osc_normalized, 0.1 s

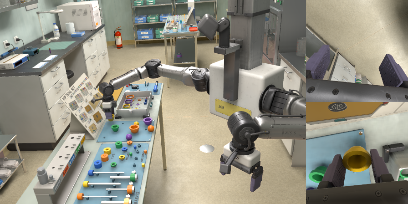R 380 -691 53, 0 0 -100, -70 -71 0, 49. L 525 359 264, 0 0 -100, 0 -100 0, 94. Base. Camera 1147 779 864, -55 -73 -42, -77 63 -8

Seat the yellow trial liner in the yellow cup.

[-0.050, -0.022, 0.110, 0.000, 0.000, 0.000, 0.17, 0.000, 0.000, 0.000, 0.000, 0.000, 0.000, -1.00, 0.000, 0.000, 0.000]
